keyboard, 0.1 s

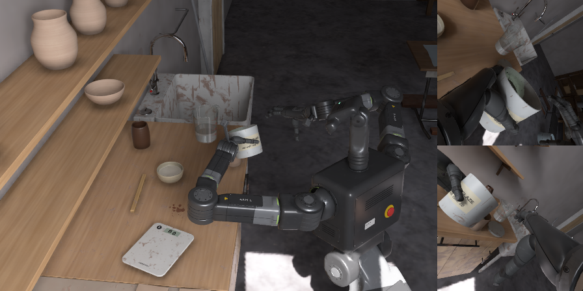R 235 1070 1799, -34 91 24, -74 -42 52, 96, tips 15 -30 113, 21 123 113, 4 124 114, -12 124 110, -29 120 89. L 83 1078 1742, 75 20 63, 65 -41 -64, 96, tips 0 19 118, 28 -110 119, 1 -107 120, -21 -104 118, -45 -97 104. Camera 2152, -1 54 84, 100 2 0

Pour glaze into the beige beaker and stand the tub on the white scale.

L> d3 f1 s5 i3 j2
